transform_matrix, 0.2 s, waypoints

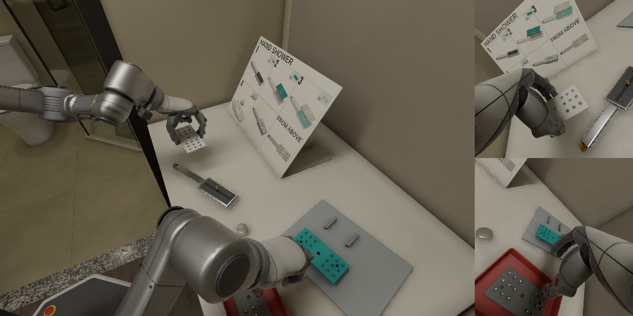R 652 -368 74, -2 -10 -100, 100 -6 -1, 69, tips 12 8 134, 25 93 135, 7 94 135, -11 43 71. L 669 81 106, -1 -1 -100, -100 0 1, 53, tips 13 -14 134, 26 -83 135, 7 -83 135, -11 -47 60. Base. Camera 521 -482 565, 34 62 -71, 85 -52 -5
right matrix: 0.059 0.998 -0.021 0.652 0.994 -0.060 -0.095 -0.368 -0.096 -0.015 -0.995 0.074; gripper: 0.069; thumb: 0.012 0.008 0.134; index: 0.025 0.093 0.135; middle: 0.007 0.094 0.135; ring: -0.011 0.043 0.071
left matrix: -0.001 -1.000 -0.005 0.669 -1.000 0.001 -0.006 0.081 0.006 0.005 -1.000 0.106; gripper: 0.053; thumb: 0.013 -0.014 0.134; index: 0.026 -0.083 0.135; middle: 0.007 -0.083 0.135; ring: -0.011 -0.047 0.060
base: 0.000 0.000 0.000

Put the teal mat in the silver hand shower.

right matrix: -0.028 1.000 -0.002 0.745 0.998 0.028 -0.057 -0.396 -0.057 -0.004 -0.998 0.077; gripper: 0.071; thumb: 0.012 0.007 0.134
left matrix: 0.008 -1.000 -0.001 0.670 -1.000 -0.008 -0.005 0.081 0.005 0.001 -1.000 0.106; gripper: 0.038; thumb: 0.010 -0.033 0.131; index: 0.024 -0.074 0.134; middle: 0.006 -0.075 0.134
base: -0.001 0.001 0.000
